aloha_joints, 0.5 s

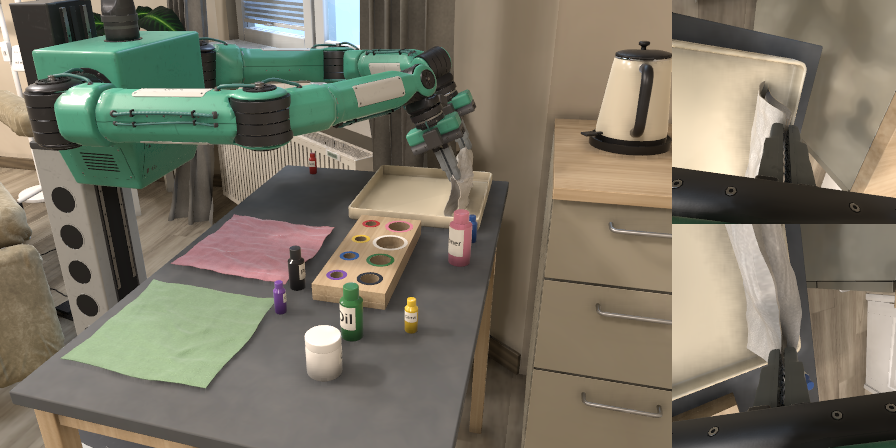R joints 91 -1 -90 60 -112 78 -28, 765 88 912, 43 0 -90, 90 1 43, 3. L joints 83 43 -78 83 68 -77 -50, 765 293 915, 43 -1 -90, 90 0 43, 3. Torso joints 537. Base. Camera 917 -1161 1355, -29 87 -41, 95 30 -4
[1.449, 0.753, -1.353, 1.452, 1.188, -1.344, -0.873, 0.03, 1.584, -0.013, -1.578, 1.041, -1.954, 1.356, -0.480, 0.03, 0.537, 0.000, 0.000, 0.000]

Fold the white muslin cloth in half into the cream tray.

[1.425, 0.805, -1.377, 1.550, 1.172, -1.324, -0.816, 0.02, 1.564, 0.026, -1.592, 1.155, -1.973, 1.360, -0.398, 0.00, 0.538, 0.000, 0.000, 0.000]
